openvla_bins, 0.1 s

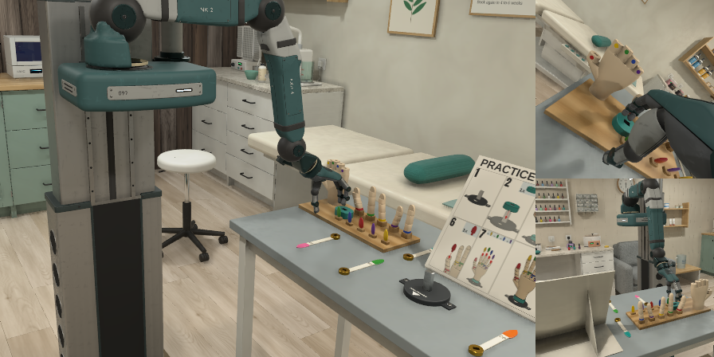R 178 74 1543, 11 92 38, 88 -27 40, 71, tips 15 4 125, 21 90 126, 4 90 125. Base. Camera 587, 5 -95 -31

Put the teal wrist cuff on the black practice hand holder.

128 130 129 128 128 128 190 128 128 128 128 128 128 128 128 128 128 128 128
